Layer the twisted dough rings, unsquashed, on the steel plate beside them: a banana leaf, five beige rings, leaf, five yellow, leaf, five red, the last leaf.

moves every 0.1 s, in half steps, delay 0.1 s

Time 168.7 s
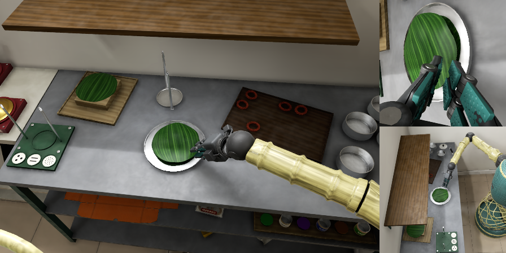C551 R493719403448574543557568453014e616664304

R555484537485500482500e493480514
R564492548482500479500e485480526
R575498555479502476540e482476531
R581500560478502474540e477478538
R586502561478500471540e471478546
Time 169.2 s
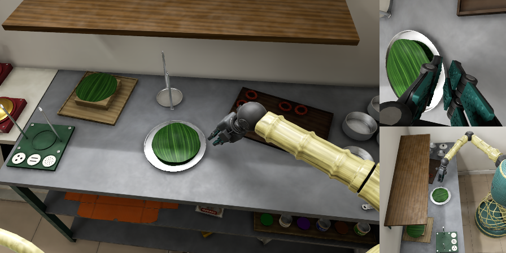C551 R510716415462588530567548444020e613658308

R587504563478500471538e467476548
R584510563478502471500e463476552
R581518560478502471500e458482556
R579522556480502473500e458486553
R570526549482502476500e460492549
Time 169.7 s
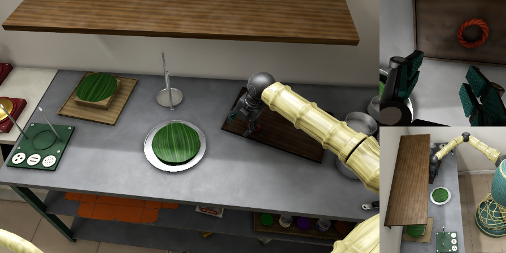C551 R533719431485598511576518437068e605653321

R558524540486500480500e464496544
R543516532490500485500e472496532
R531508524494500487500e478496524
R515502511498500491500
hold
